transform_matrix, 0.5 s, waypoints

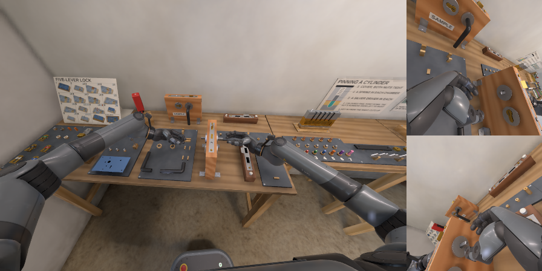R 585 -171 121, 13 99 -3, 96 -13 -26, 39, tips 17 19 123, 26 74 124, 6 74 124, -13 40 67. L 601 72 105, -51 -83 -24, -78 32 54, 35, tips 17 -21 124, 26 -72 125, 6 -72 124, -13 -40 67. Base. Camera 131 -6 612, 70 -5 -71, -7 -100 0
right matrix: 0.265 0.955 0.131 0.585 -0.005 -0.135 0.991 -0.171 0.964 -0.263 -0.031 0.121; gripper: 0.039; thumb: 0.017 0.019 0.123; index: 0.026 0.074 0.124; middle: 0.006 0.074 0.124; ring: -0.013 0.040 0.067
left matrix: 0.367 -0.779 -0.508 0.601 -0.459 0.323 -0.827 0.072 0.809 0.537 -0.239 0.105; gripper: 0.035; thumb: 0.017 -0.021 0.124; index: 0.026 -0.072 0.125; middle: 0.006 -0.072 0.124; ring: -0.013 -0.040 0.067
base: 0.000 0.000 0.000

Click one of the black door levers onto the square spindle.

right matrix: 0.265 0.955 0.131 0.585 -0.005 -0.134 0.991 -0.171 0.964 -0.263 -0.031 0.120; index: 0.026 0.075 0.124; middle: 0.006 0.075 0.124
left matrix: -0.186 -0.750 -0.634 0.597 -0.549 0.615 -0.566 0.125 0.815 0.243 -0.526 0.093; thumb: 0.017 -0.021 0.123; index: 0.026 -0.072 0.124; middle: 0.006 -0.073 0.124
